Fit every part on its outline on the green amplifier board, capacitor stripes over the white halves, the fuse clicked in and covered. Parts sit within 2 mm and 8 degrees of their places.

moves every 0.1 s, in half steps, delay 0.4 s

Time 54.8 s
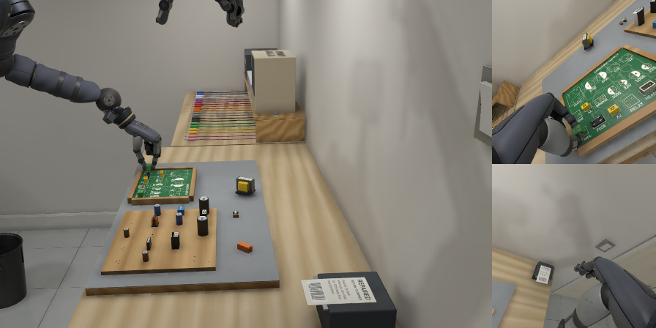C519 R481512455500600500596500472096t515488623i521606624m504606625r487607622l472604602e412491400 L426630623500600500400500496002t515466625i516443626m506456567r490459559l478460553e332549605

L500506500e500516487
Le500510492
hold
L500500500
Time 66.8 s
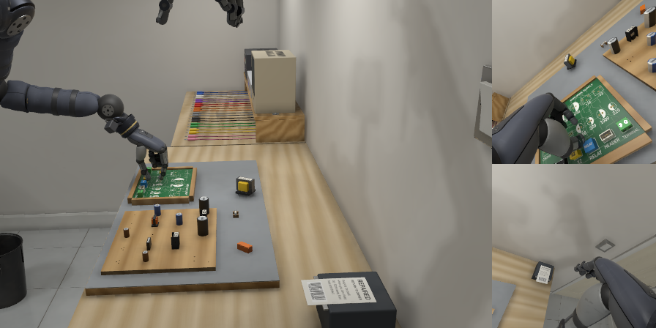C519 R481512455500600500596500472096t515488623i521606624m504606625r487607622l472604602e412491400 L433628596500600500400500496015t515475626i515434626m507456575r490460566l479461560e331565591

L512490391t500494499i500503500m499500500l501500500
L513496389t500493498i500507498m500500499r500500499l500500499
L515498390t499503500i499498500m500501500r500501500l500500501e521536452
L514500391t500502501i500498501r500500501e527526475
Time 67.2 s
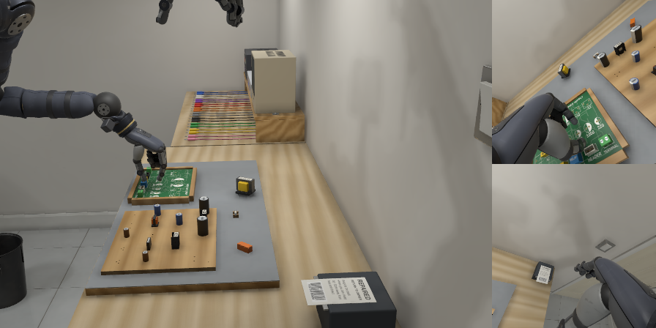C519 R481512455500600500596500472096t515488623i521606624m504606625r487607622l472604602e412491400 L435625580500600500400500496009t515470625i516437625m507456574r490460566l479461559e331571583

L512500391t500503501m500500501r500500501e532524478
L512500391e538528478
L513500389e546528479
L513502389e557526486
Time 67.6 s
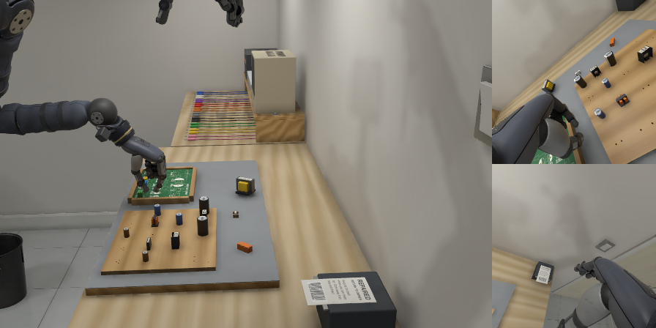C519 R481512455500600500596500472096t515488623i521606624m504606625r487607622l472604602e412491400 L438624556500600500400500496006t515468624i515439625m506457574r490460566l479461560e336579572

L512504391e559526478
L513508397e560526474
L511510403e559522472
L509510423e550516480
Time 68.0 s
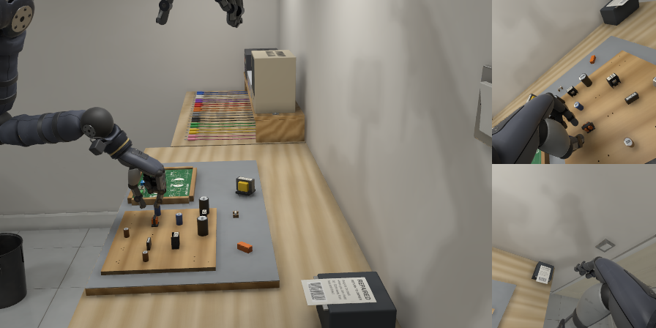C519 R481512455500600500596500472096t515488623i521606624m504606625r487607622l472604602e412491400 L441624532500600500400500496007t515469624i516437626m506456575r490460566l479461560e345585568

L506510445e533510481
L502508471e519506491
L500504487e513500504
L501500498500502500500
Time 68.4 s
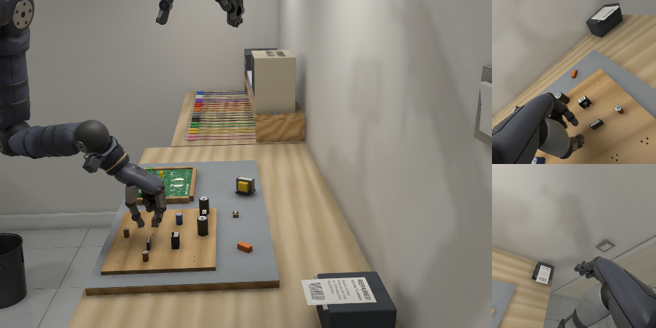C519 R481512455500600500596500472096t515488623i521606624m504606625r487607622l472604602e412491400 L444626512500600500400500496007t515469624i516437626m506456575r490460566l479461560e358590562

hold
hold
hold
L498508499
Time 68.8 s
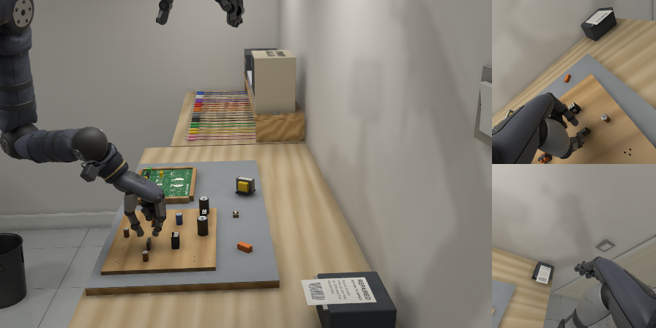C519 R481512455500600500596500472096t515488623i521606624m504606625r487607622l472604602e412490400 L444627508500600500400500496007t515469624i516437626m506456575r490460566l479461560e361591562

L498516499
L498522499
L499524502t500496500i500505500
L500520500t500495500i500506500
L500514500i501507499
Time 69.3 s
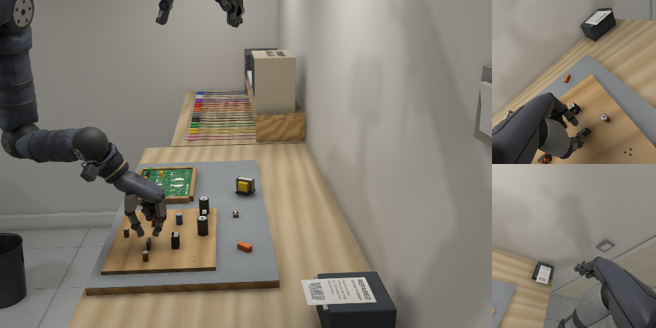C519 R481512455500600500596500472096t515488623i521606624m504606625r487607622l472604602e412491400 L444628508500600500400500496007t515469624i516437626m506456575r490460566l479461560e361591562

Lt500496500i501507499
Lt500496500
Lt500499500i500501500
L500498500t500495498i501505498m500500498r500500498l500500498
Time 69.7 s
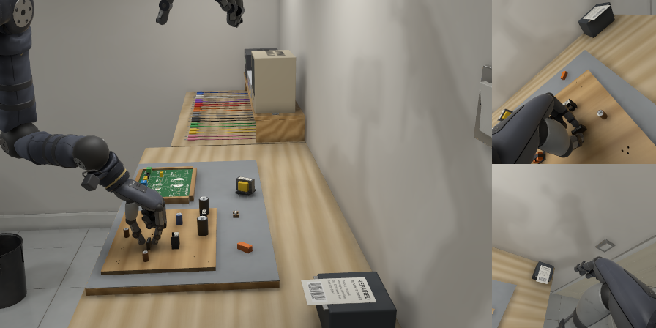C519 R481512455500600500596500472096t515488623i521606624m504606625r487607622l472604602e412491400 L444633508500600500400500497001t515465624i516442626m506456575r490460566l479461560e360590562

L500488500m500500497r500500497l501500497
L499474502t500494498i501507498m500500497r500500497
L499454510m500500497r500500497l501500497
L498440527m500500497r500500497
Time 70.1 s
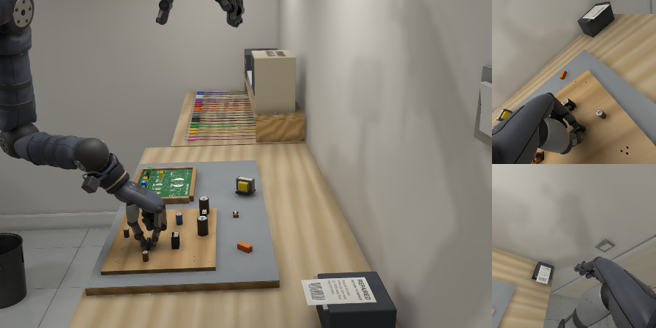C519 R481512455500600500596500472096t515488623i521606624m504606625r487607622l472604602e412491400 L444633508500600500400500496000t515464625i516445626m506456575r490460566l479461560e360590562

L495452557m500500497r500500497l500500498
L493476586
L492492602t501494499m500500497r500499498l500499499e474460590
L493498611e473450596
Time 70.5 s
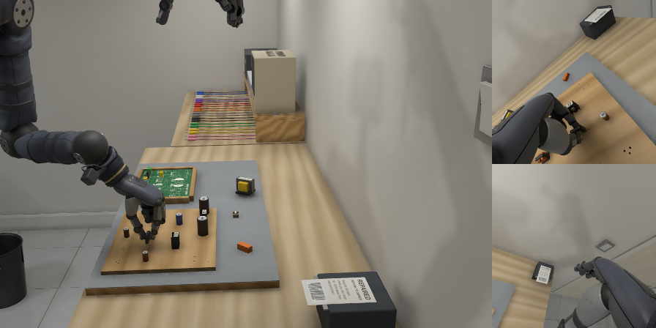C519 R481512455500600500596500472096t515488623i521606624m504606625r487607622l472604602e412491400 L444626509500600500400500496000t515463624i516446626m506456570r490460562l479461556e360590563

L493500611e468442591
L491500610e466436584
L491500610e466430577
L491500610e468426570
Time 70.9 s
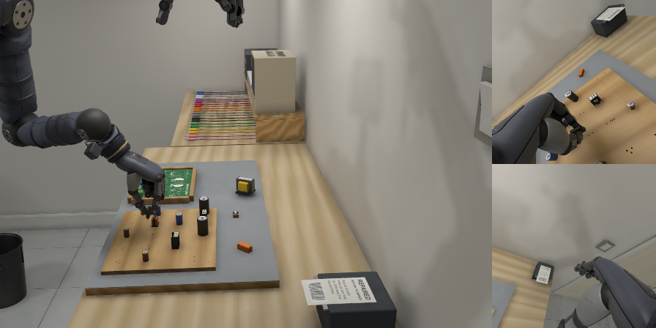C519 R481512455500600500596500472096t515488623i521606624m504606625r487607622l472604602e412491400 L443621528500600500400500497000t515464624i516446626m506456567r490459560l479460554e355582581

L491500610e471424562
L491500610
L491500610
L491500610
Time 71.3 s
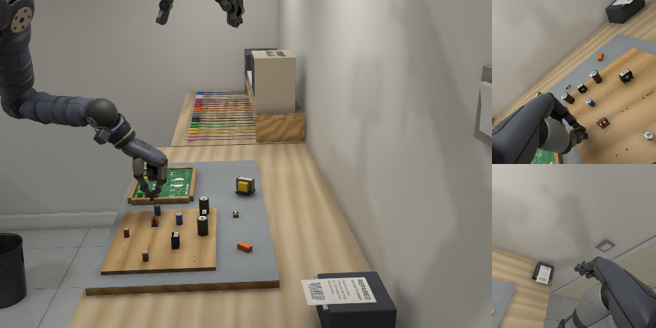C519 R481512455500600500596500472096t515488623i521606624m504606625r487607622l472604602e412491400 L441621552500600500400500497000t515463625i516446626m506456566r490459559l479460554e348567598

L492504608e482438530
L492508608e480464511
L492518602e478490495
L493528590e485508489
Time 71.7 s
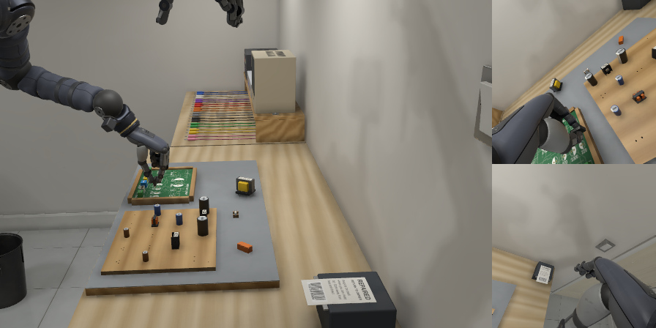C519 R481512455500600500596500472096t515488623i521606624m504606625r487607622l472604602e412491400 L439621576500600500400500497000t515463625i516446626m506456566r490459559l479460554e343550609

L494534567e493518488
L495534543e498522487
L498524520e498522487
L498512506e497518489
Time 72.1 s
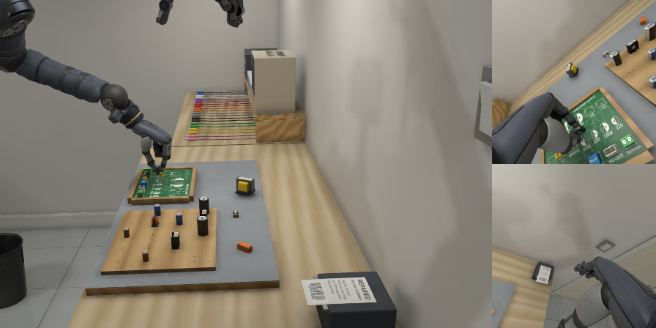C519 R481512455500600500596500472096t515488623i521606624m504606625r487607622l472604602e412491400 L437623599500600500400500497000t515463625i516446626m506456566r490459559l479460554e339546610

Le497512491
hold
hold
hold
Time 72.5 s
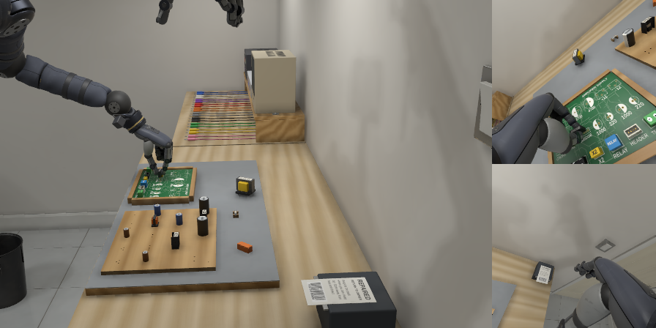C519 R481512455500600500596500472096t515488623i521606624m504606625r487607622l472604602e412491400 L437629607500600500400500497000t515463625i516446626m506456566r490459559l479460554e339550607

L501502498499492498500
L501504498497486495500
L501504498
L500504500t502494498r499499499l500500499
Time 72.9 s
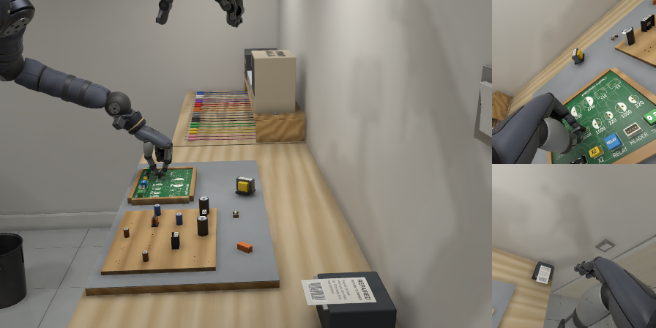C519 R481512455500600500596500472096t515488623i521606624m504606625r487607622l472604602e412491400 L436630607500600500400500497000t515463625i516446626m506456566r490459559l479460554e338551607

L500506500
L500506500
hold
hold
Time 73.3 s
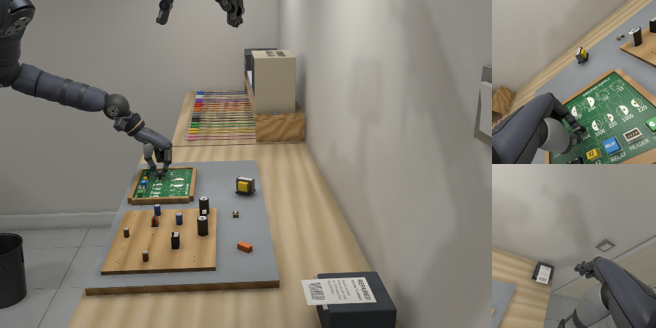C519 R481512455500600500596500472096t515488623i521606624m504606625r487607622l472604602e412491400 L437630606502600499400502490000t515463625i516446626m506456566r490459559l479460554e337554603

hold
hold
L500504500499502498500t501495499i501505499
L498506501499504496500t500498500i500502500
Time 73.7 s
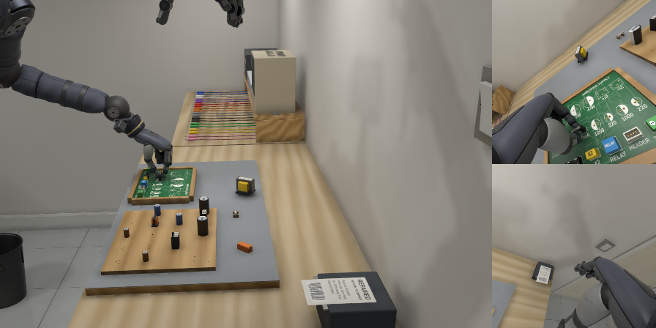C519 R481512455500600500596500472096t515488623i521606624m504606625r487607622l472604602e412491400 L437631607502600499400502490000t515463624i516446626m506456566r490458558l478460553e337555603

L498504501501504496500t500501500i500499500
Lt500502500i500498500
Lt500503499i500497499
L500500500t500504500i499496500
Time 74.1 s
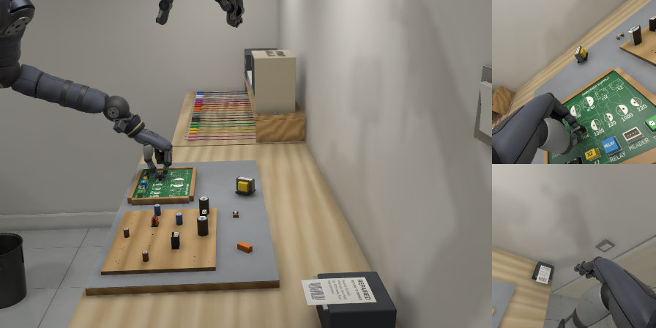C519 R481512455500600500596500472096t515488623i521606624m504606625r487607622l472604602e412491400 L437632606504600499400503491000t515464625i516445626m506456566r490458558l478460553e337554604

L501496498t500502500i499495500m500500501r500500501l500500501
L500488492500502500500m500499503r500500503l500500503
L497478470500508500500m500499504r500500504
L494472444499516502500t500502500i500497500m500499504l500500503
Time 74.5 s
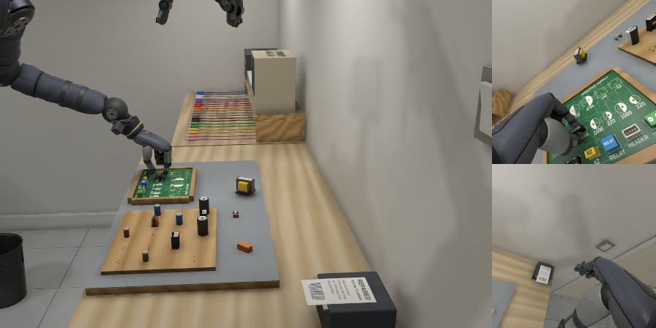C519 R481512455500600500596500472096t515488623i521606624m504606625r487607622l472604602e412491400 L436632607505600499400505493002t515466624i516443626m506456566r490458558l478460553e337554604

L492480416499524502500t500504500i500496500m500500502r500500502
L492490397499528502500m500500502r500500502l500500502
L490496390499530502500r500500502l501500501
L490498390500530500500m500500502
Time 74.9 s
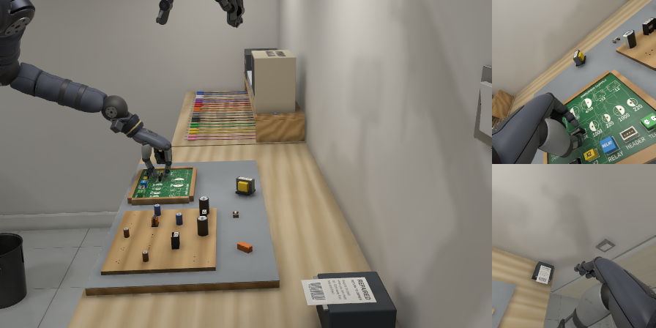C519 R481512455500600500596500472096t515488623i521606624m504606625r487607622l472604602e412491400 L436629602505600499400505497006t515468624i515439626m507455570r490459562l478460556e335552604

L492500391500530500500r500501501l501501501
L490500388501530502500m500501501r500501501
L490498388501532502500
L492500391499532502500m500501501r500500501
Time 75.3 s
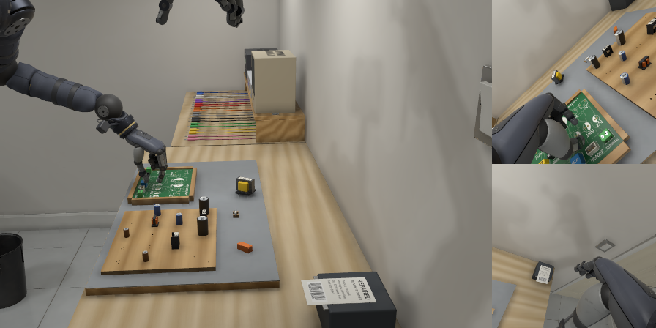C519 R481512455500600500596500472096t515488623i521606624m504606625r487607622l472604602e412491400 L434627580503600498402503518011t515472624i515435626m507455572r490459564l478460558e336554603

L492500391499530502500r500500501
L492498391499530502500
L489498392500530500500
L491500399502528501500
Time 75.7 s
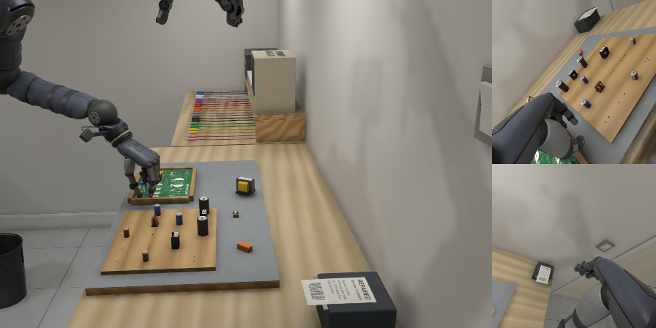C519 R481512455500600500596500472096t515488623i521606624m504606625r487607622l472604602e412490400 L432627556502600499408502540011t515472624i515435626m507456574r490460565l479461559e341561601

L492500416499522502500
L494498438499518502500
L496500465500510500500
L498500485500504500500
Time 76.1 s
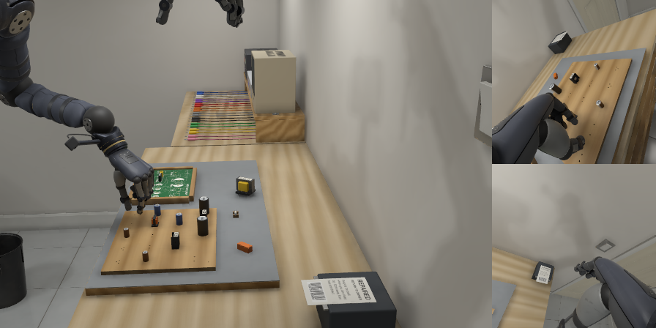C519 R481512455500600500596500472096t515488623i521606624m504606625r487607622l472604602e412491400 L430627533501600500419501559011t515472624i515435626m507457574r490460566l479461559e349570595

hold
hold
L500500500
hold
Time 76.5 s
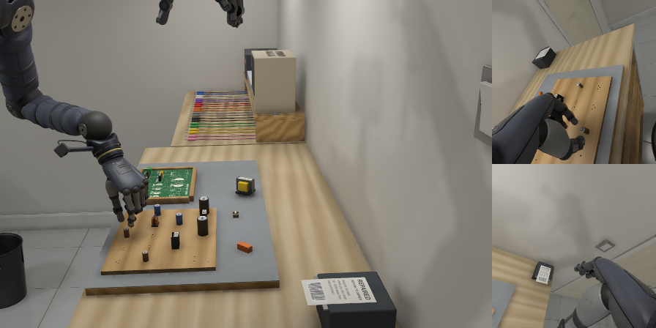C519 R481512455500600500596500472096t515488623i521606624m504606625r487607622l472604602e412491400 L429627522500600500426500568011t515472624i515435626m507457574r490460566l479461559e354574592

hold
L500506500498502499500
L500514500
L500522500500502500500
L500526500t500496500i500506500
L500522500t500495500i500507500
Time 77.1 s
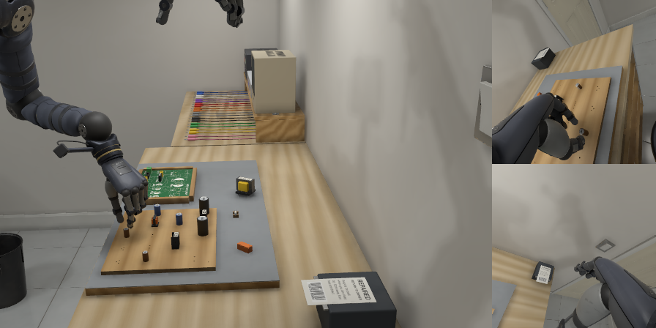C519 R481512455500600500596500472096t515488623i521606624m504606625r487607622l472604602e412491400 L429627521500600500427500568011t515472624i515435626m507457574r490460566l479461559e354574592

L500514500t500495500i501507500
Lt500495500i501507500
Lt500498500i501505500
Lt500496499i501506498m500500499r500500499
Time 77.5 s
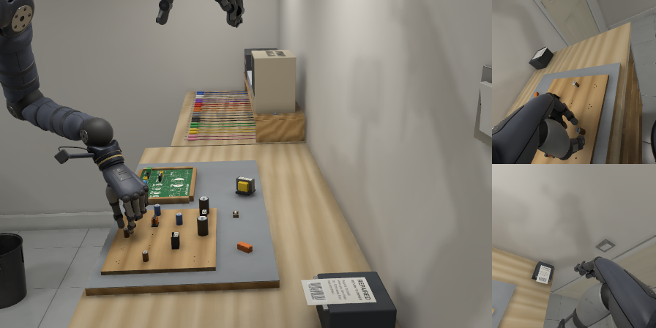C519 R481512455500600500596500472096t515488623i521606624m504606625r487607622l472604602e412491400 L429632521500600500427500569007t515470624i515438626m507457574r490460566l479461559e354575592

L500500500t501494498i501507497m500500497r500500497l500500498
L498492499
L499480502m500500497r500500497l501500497
L501464511m500500497r500500497
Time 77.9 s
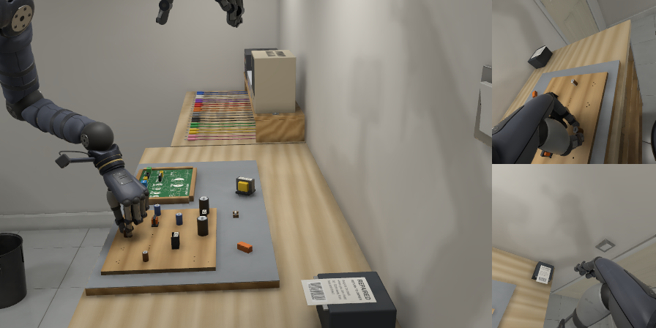C519 R481512455500600500596500472096t515488623i521606624m504606625r487607622l472604602e412491400 L429633521500600500427500569002t515467625i516443627m507457574r490460566l479461559e354575592

L503454524m500500497l501499498e503480526
L508464555e502460547
L514482586m500500497r500499498l500499498e505436564
L516494603
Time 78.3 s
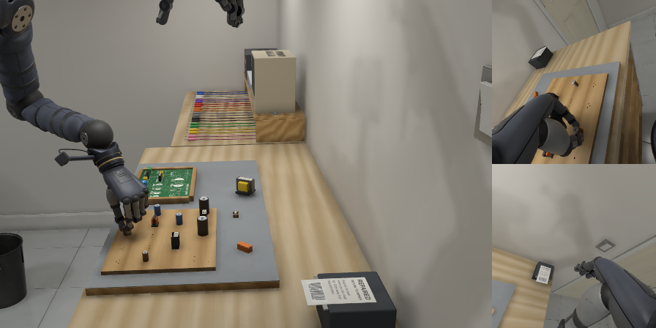C519 R481512455500600500596500472096t515488623i521606624m504606625r487607622l472604602e412491400 L429630522500600500427500569002t515467624i516443626m507456571r490460563l479461556e354573593

L517500610
L517500610
L517500608500498500500
L516502605e517418541
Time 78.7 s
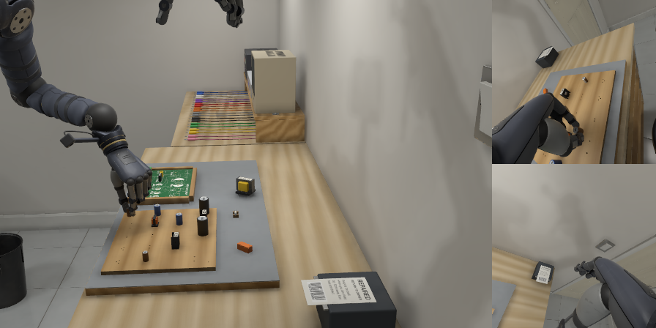C519 R481512455500600500596500472096t515488623i521606624m504606625r487607622l472604602e412491400 L431624535500600500428500569002t515467624i516443626m507456567r490459560l479460554e355561606

L517506601e502452520
L514512584e482496499
L510518564e471528485
L505522539e478534483
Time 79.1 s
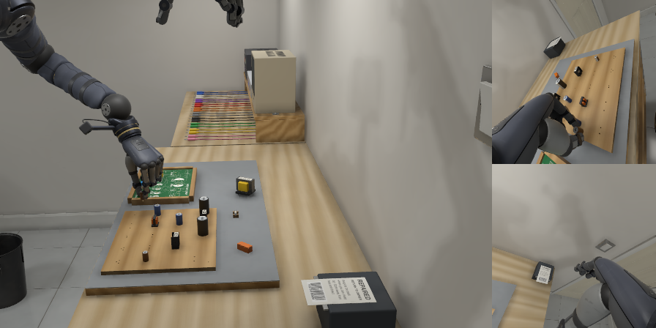C519 R481512455500600500596500472096t515488623i521606624m504606625r487607622l472604602e412491400 L435624559500600499427501568002t515467624i516443626m507456566r490459560l479459554e359541618

L501522517e488528486
L499516504
L498508499502500501500
L500502500
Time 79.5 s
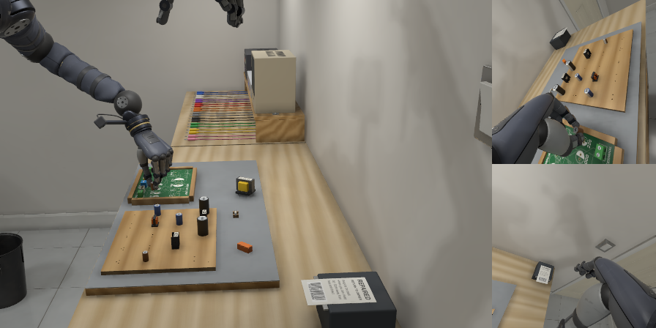C519 R481512455500600500596500472096t515488623i521606624m504606625r487607622l472604602e412491400 L438627576500600499427501568002t515467624i516443626m507456566r490459560l479459554e355543616

hold
hold
L501502498501500502500
L501502498503502505500
